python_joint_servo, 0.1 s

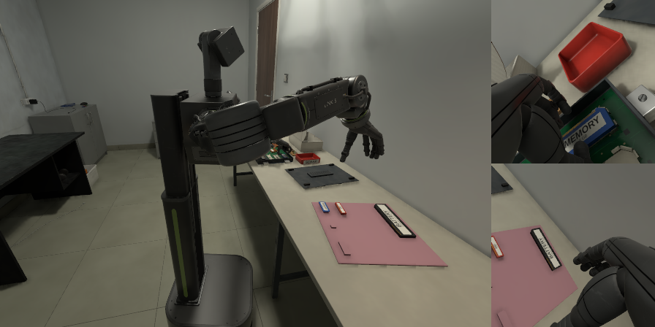R joints 133 70 -116 113 98 -63 18, 491 -264 340, 0 0 -100, 90 44 0, 81, tips 13 -10 103, 18 89 104, 3 90 105, -11 90 102, -24 88 86. L joints 87 96 -125 105 22 -22 74, 413 518 30, 13 3 -99, -96 -25 -14, 22, tips 14 -15 90, 14 -64 92, 5 -36 62, -8 -33 54, -18 -34 48. Torso joints 725. Base. Camera 201 -850 572, -3 91 -41, 100 4 1
right.servo_j([2.330, 1.213, -2.027, 1.977, 1.717, -1.092, 0.309])
right.gripper.move(0.081)
right.move_thumb(0.013, -0.010, 0.103)
right.move_index(0.018, 0.089, 0.104)
right.move_middle(0.003, 0.090, 0.105)
right.move_ring(-0.011, 0.090, 0.102)
right.move_little(-0.024, 0.088, 0.086)
left.servo_j([1.524, 1.683, -2.176, 1.825, 0.389, -0.377, 1.298])
left.gripper.move(0.022)
left.move_thumb(0.014, -0.015, 0.090)
left.move_index(0.014, -0.064, 0.092)
left.move_middle(0.005, -0.036, 0.062)
left.move_ring(-0.008, -0.033, 0.054)
left.move_little(-0.018, -0.034, 0.048)
torso.move(0.725)
base.move(0.000, 0.000, 0.000)

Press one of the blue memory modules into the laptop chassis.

left.servo_j([1.498, 1.676, -2.139, 1.818, 0.493, -0.390, 1.203])
left.gripper.move(0.019)
left.move_thumb(0.014, -0.019, 0.090)
left.move_index(0.014, -0.059, 0.091)
left.move_ring(-0.008, -0.034, 0.055)
left.move_little(-0.018, -0.033, 0.050)
